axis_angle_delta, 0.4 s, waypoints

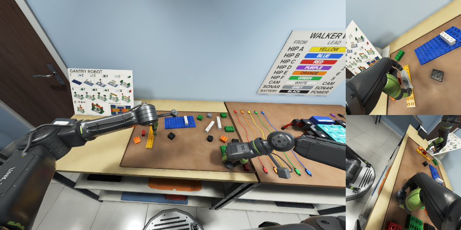R 303 -294 25, 0 1 -100, 33 94 1, 14, tips 15 26 124, 15 66 125, 7 44 65, -10 41 57, -22 41 52. L 507 40 78, -1 1 -100, -99 -11 1, 37, tips 15 -13 124, 15 -85 126, 6 -45 64, -10 -41 57, -22 -41 52. Base. Camera 104 -12 548, 72 -8 -68, -12 -99 0

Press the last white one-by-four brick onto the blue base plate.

right position: -0.1 0.1 0.0; rotation: 0.99 -0.09 -0.06 0.9; gripper: 0.0; thumb: 0.2 2.2 -0.7; index: 0.3 -2.1 -0.7; middle: 0.0 0.0 -0.1; ring: 0.0 0.0 0.0; little: 0.0 0.0 -0.1
left position: 7.7 -8.7 -1.0; rotation: -0.07 -0.06 -1.00 6.2; gripper: 2.2; thumb: 0.2 -3.2 -0.7; index: 0.3 3.2 -0.6; middle: 0.0 0.0 0.0; ring: 0.0 -0.1 -0.1; little: 0.0 0.0 -0.1
base: 0.0 0.0 0.0
